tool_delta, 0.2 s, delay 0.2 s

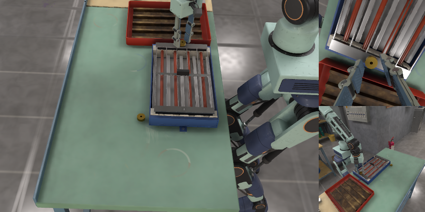R 119 861 1085, 0 100 0, -79 -1 -61, 38. Base. Camera 941, 3 75 66, 100 -4 0

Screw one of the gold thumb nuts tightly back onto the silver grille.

R500500500500500477474 B500500500
